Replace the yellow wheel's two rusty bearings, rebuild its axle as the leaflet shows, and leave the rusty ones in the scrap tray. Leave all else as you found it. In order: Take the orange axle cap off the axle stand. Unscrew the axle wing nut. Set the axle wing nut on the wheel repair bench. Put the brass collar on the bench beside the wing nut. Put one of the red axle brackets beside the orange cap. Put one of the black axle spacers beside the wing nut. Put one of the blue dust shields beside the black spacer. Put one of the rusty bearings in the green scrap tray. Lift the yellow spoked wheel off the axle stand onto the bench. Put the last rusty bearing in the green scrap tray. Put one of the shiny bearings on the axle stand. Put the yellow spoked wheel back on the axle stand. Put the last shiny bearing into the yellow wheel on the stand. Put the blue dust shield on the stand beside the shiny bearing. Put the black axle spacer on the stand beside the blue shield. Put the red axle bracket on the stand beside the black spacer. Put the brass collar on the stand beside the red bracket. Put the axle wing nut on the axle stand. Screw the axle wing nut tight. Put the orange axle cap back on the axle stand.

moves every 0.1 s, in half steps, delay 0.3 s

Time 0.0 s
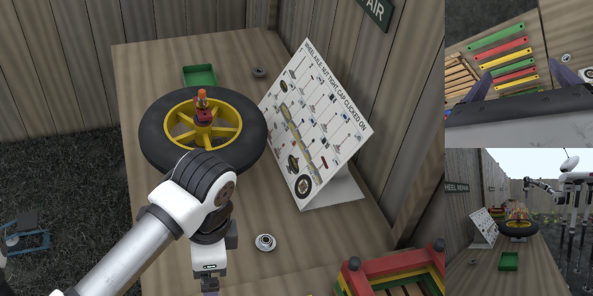C546 R495669346499600499489501599110e432634286

hold
B500501500
B500505501
B500511501
B499517502
B499523503
B499528503
B499532503
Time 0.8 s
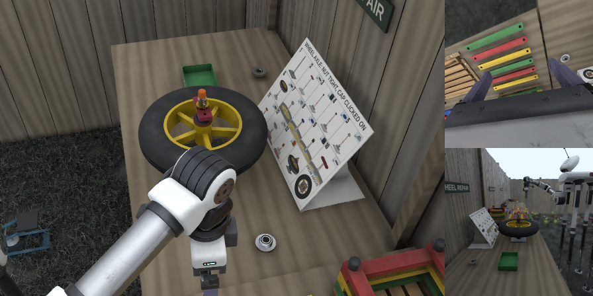C546 R495669348499600500489500599110e432634289

B499535504
B499538505
B498540505
B498542505
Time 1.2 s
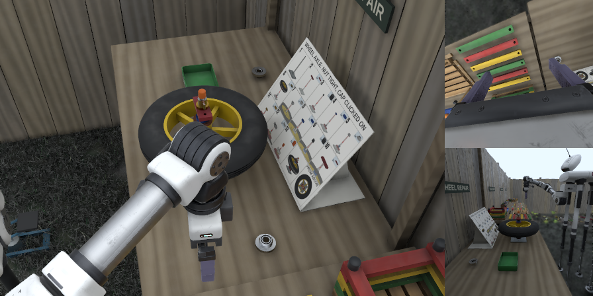C546 R493669363499600499488500599110e431634305

B498544505
B499544505
B499543505
B499542505
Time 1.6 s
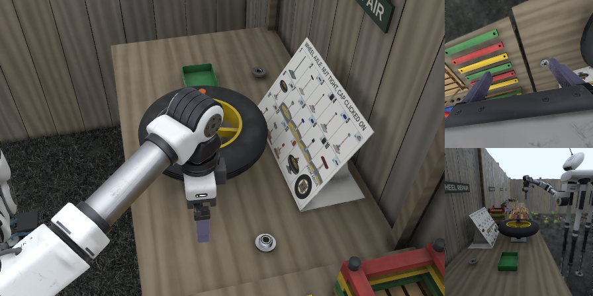C546 R491669380499600499486501599110e429634318

B498540505
B498538504
B499534504
B499530504
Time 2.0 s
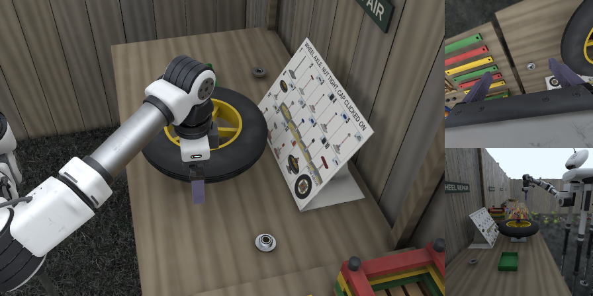C546 R487669403499600499485501599110e427634343

B499526503
B499521502
B500516502
B500510501
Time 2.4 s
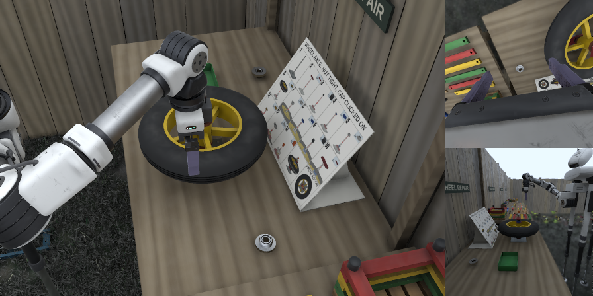C546 R485669417500600499484501599110e425634354

hold
hold
B500501501
B500502501
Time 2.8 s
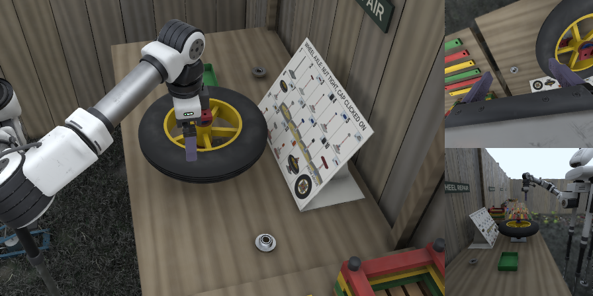C546 R483669425499600499483501599110e424634362

B500504501
B500504500
B500505500
B500506501
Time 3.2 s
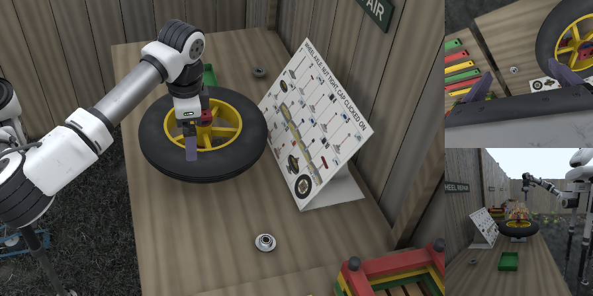C546 R483669425499600499483501599110e424634362

B499507501
B499508501
B500508501
B500509501
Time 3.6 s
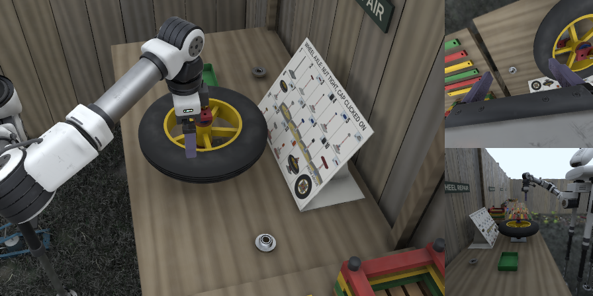C546 R483669427499600499483500599110e424634364

B500509501
B500510501
B500510501
B499511501
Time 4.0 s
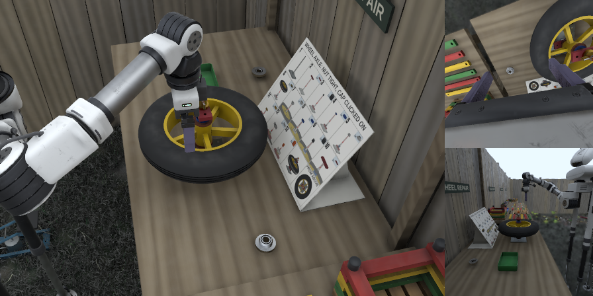C546 R482669431499600499483501598110e423634368

B499511501
B500511501
B500511502
B500511502
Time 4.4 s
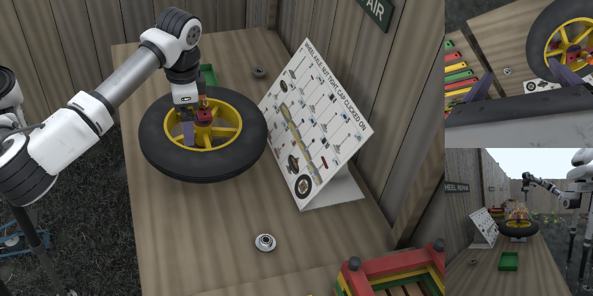C546 R481669437499600499482501598110e422634374

B499511501
B499511501
B500511501
B500510501
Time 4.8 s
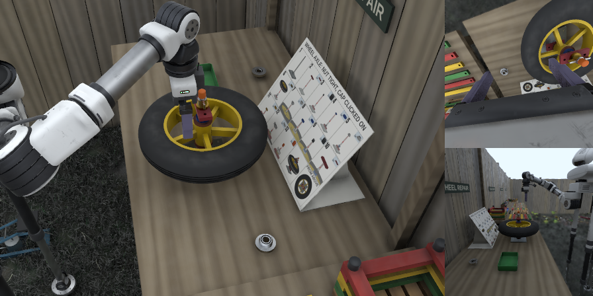C546 R480669442499600499482501598110e422634379

B500510501
B500509501
B500509501
B499508501
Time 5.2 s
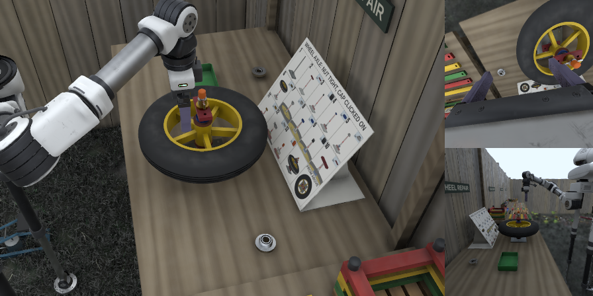C546 R479669447499600499482501598110e421634383

B499508501
B500507501
B500506501
B500505501
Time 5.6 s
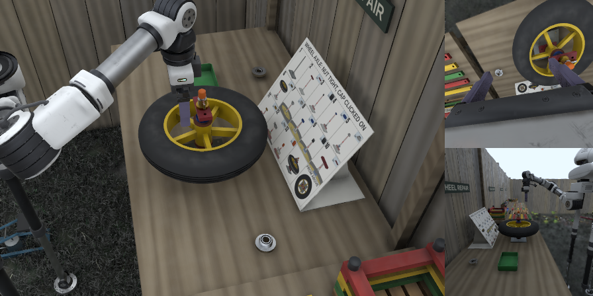C546 R479669450499600499481501598110e420634386

B500504500
B500503500
hold
B500501501
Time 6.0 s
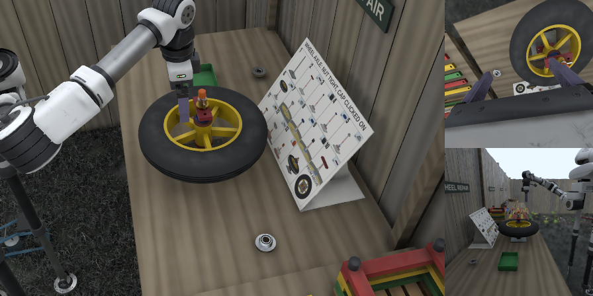C546 R478669454500600499481501598110e420634389

hold
hold
hold
hold
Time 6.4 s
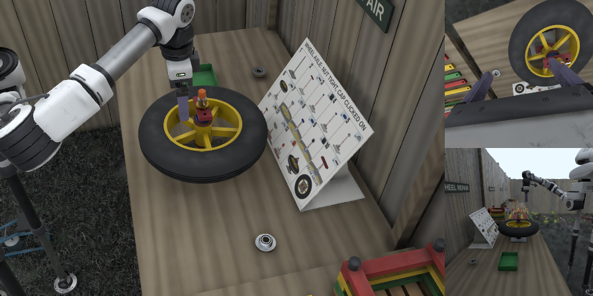C546 R478669454500600499481501598110e420634390

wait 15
R503500512500500500460
R509500529502500499460
R518502554502498499460
R525504574
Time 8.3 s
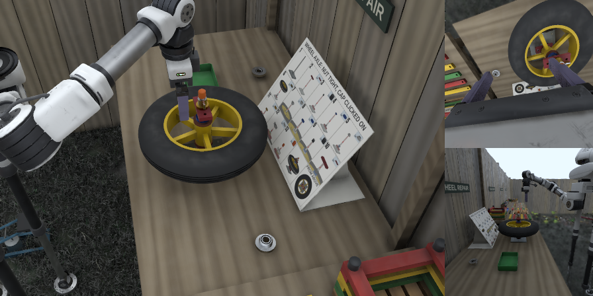C546 R478669455500600499481501598110e420634390

R529506588
R528510592500498500462
R528514591
R525516581e544492559
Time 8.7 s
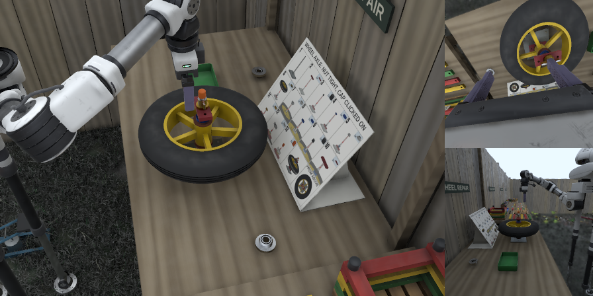C546 R481669465500600500480500598098e427633396

R519518557
R510518533
R504512514
hold
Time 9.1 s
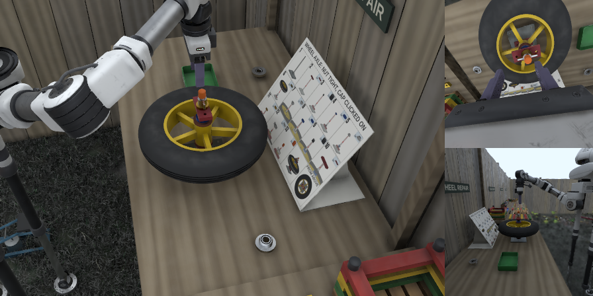C546 R487672483499600500479500598060e439632409

R500500500
hold
R499502498500498500480
R501516497
